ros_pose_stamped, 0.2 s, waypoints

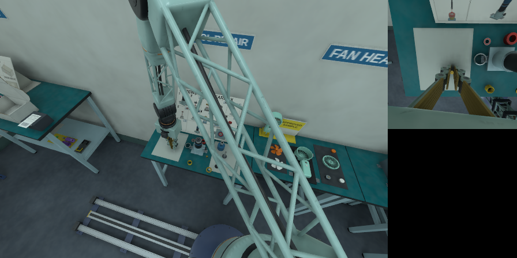R 497 510 28, 0 0 -100, -12 -99 0, 10. Camera 52 232 864, 58 18 -79, 29 -96 0
pose: {position: {x: 0.4966, y: 0.5102, z: 0.0279}, orientation: {x: 0.998, y: -0.059, z: 0.001, w: 0.000}}
gripper: {position: 0.0096}

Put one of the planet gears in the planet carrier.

pose: {position: {x: 0.4986, y: 0.5036, z: 0.0482}, orientation: {x: 0.998, y: -0.057, z: 0.001, w: 0.000}}
gripper: {position: 0.0000}
